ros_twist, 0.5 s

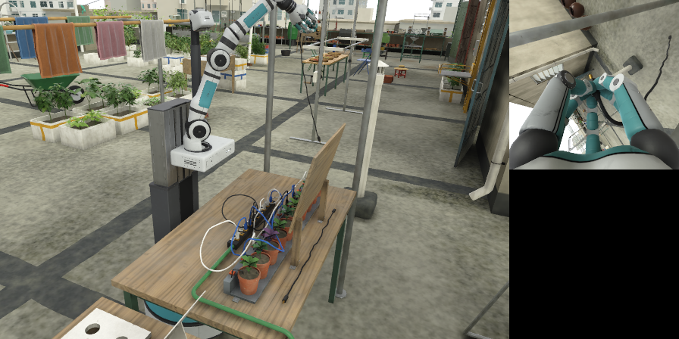R 507 404 882, 60 54 -59, -79 51 -34, 8, tips 0 -7 139, 10 -3 144, 10 9 143, -11 9 143, -10 -3 144. Base. Camera 1078 -1539 983, -37 84 -40, 91 42 3

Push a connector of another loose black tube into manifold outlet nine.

twist: {linear: {x: -0.003, y: -0.001, z: 0.000}, angular: {x: 0.00, y: 0.00, z: 0.00}}
gripper: {position: 0.031}
thumb: {thumb_x: 0.000, thumb_y: 0.000, thumb_z: 0.000}
index: {index_x: 0.000, index_y: 0.000, index_z: 0.000}
middle: {middle_x: 0.000, middle_y: 0.000, middle_z: 0.000}
ring: {ring_x: 0.000, ring_y: 0.000, ring_z: 0.000}
little: {little_x: 0.000, little_y: 0.000, little_z: 0.000}
cmd_vel: {linear: {x: -0.223, y: -0.148}, angular: {z: 0.003}}
